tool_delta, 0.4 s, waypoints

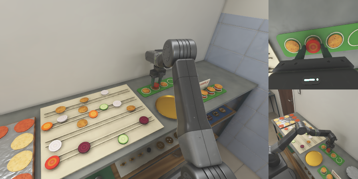R 182 560 827, 0 100 0, 87 0 49, 52. Base. Camera 601, 2 60 80, 100 -3 0

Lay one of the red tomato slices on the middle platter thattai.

R501500515500500500499 B500500500
